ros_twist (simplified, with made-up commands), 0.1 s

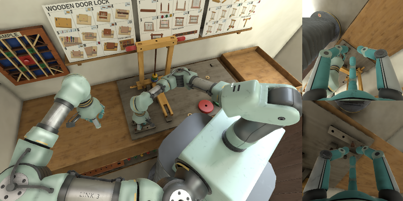R 415 25 915, 1 0 -100, 44 90 0, 22, tips 0 -19 146, 16 9 147, -16 10 147. L 470 230 1165, 1 0 -100, 71 71 1, 28, tips 0 22 146, 19 -11 146, -19 -11 146. Base. Camera 85 274 1780, 40 -40 -83, -69 -72 2

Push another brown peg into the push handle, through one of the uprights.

right_twist: {linear: {x: -0.004, y: -0.007, z: -0.084}, angular: {x: 0.08, y: 0.04, z: 0.08}}
right_gripper: {position: 0.022}
right_thumb: {thumb_x: 0.000, thumb_y: 0.000, thumb_z: 0.000}
right_index: {index_x: 0.000, index_y: 0.000, index_z: 0.000}
right_middle: {middle_x: 0.000, middle_y: 0.000, middle_z: 0.000}
left_twist: {linear: {x: 0.000, y: 0.000, z: 0.000}, angular: {x: 0.00, y: 0.00, z: 0.00}}
left_gripper: {position: 0.027}
left_thumb: {thumb_x: 0.000, thumb_y: 0.000, thumb_z: 0.000}
left_index: {index_x: 0.000, index_y: 0.000, index_z: 0.000}
left_middle: {middle_x: 0.000, middle_y: 0.000, middle_z: 0.000}
cmd_vel: {linear: {x: 0.000, y: 0.000}, angular: {z: 0.00}}
